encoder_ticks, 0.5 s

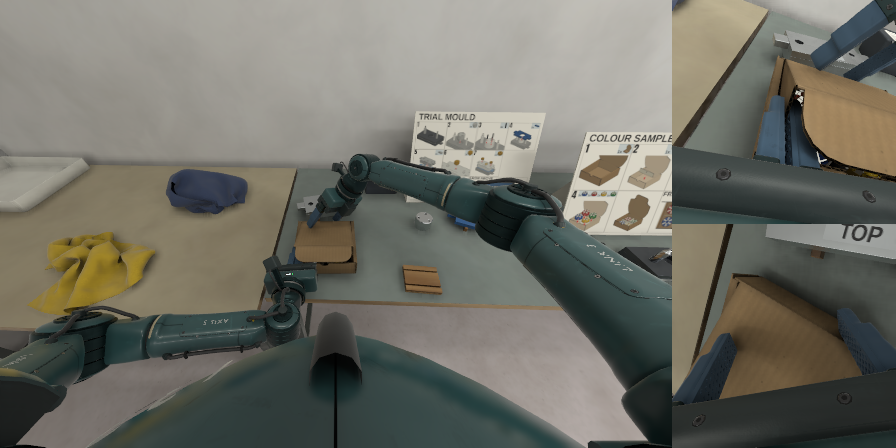R joints 75 11 -88 56 100 -60 3, 576 33 70, 4 49 -87, 59 -72 -38, 90. L joints 37 34 -88 113 -40 -82 100, 466 100 66, 97 2 -22, 3 -100 7, 2. Torso joints 406. Base. Head 0 46. Camera 110 0 536, 70 0 -72, 0 -100 0
2901,2168,1045,2681,3182,1370,2080,90,2469,2438,1044,3339,1598,1119,3187,2,406,0,0,2048,2047,2570

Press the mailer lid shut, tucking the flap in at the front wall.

2898,2175,1042,2698,3175,1377,2093,90,2469,2438,1046,3340,1605,1118,3186,4,406,0,0,2048,2048,2570
